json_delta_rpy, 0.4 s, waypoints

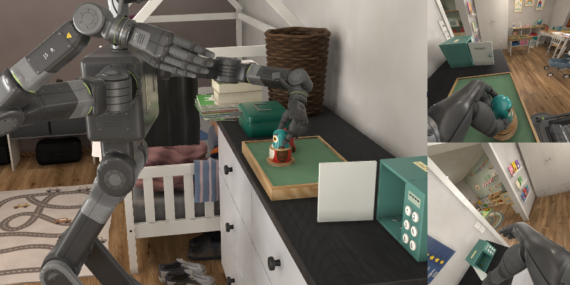R 264 -480 491, 79 48 -37, 49 -87 -9, 96, tips 15 -12 123, 21 106 124, 4 106 125, -13 107 122, -28 104 102. L 470 83 114, -50 -21 -84, -39 92 0, 25, tips 16 -19 124, 16 -73 125, 6 -45 63, -11 -43 56, -22 -42 51. Camera 386 -1653 675, -7 95 -31, 100 7 -3

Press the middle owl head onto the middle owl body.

{"right": {"position": {"x": 0.8, "y": -0.5, "z": -0.3}, "rotation": {"roll": 0.0, "pitch": 0.2, "yaw": 0.0}}, "left": {"position": {"x": -0.6, "y": -0.3, "z": -0.6}, "rotation": {"roll": 0.1, "pitch": 0.1, "yaw": -0.1}, "grip": 0.30, "thumb": {"thumb_x": 0.5, "thumb_y": 3.1, "thumb_z": 0.1}, "index": {"index_x": -1.3, "index_y": -1.5, "index_z": -0.4}, "middle": {"middle_x": 0.0, "middle_y": 0.0, "middle_z": -0.1}, "ring": {"ring_x": -0.2, "ring_y": -0.3, "ring_z": -0.1}, "little": {"little_x": 0.8, "little_y": 1.0, "little_z": 0.7}}}
